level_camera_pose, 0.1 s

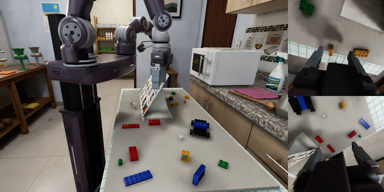R 63 163 604, 0 100 0, -35 0 -94, 94. L 131 361 1358, 0 100 0, -98 0 -19, 78. Base. Camera 1262, 0 34 94, 100 -1 0
R516541401500600500465500406094 L533590589500600500402500481078 B500500500

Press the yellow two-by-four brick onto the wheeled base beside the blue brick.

L519593590500600500403500476078
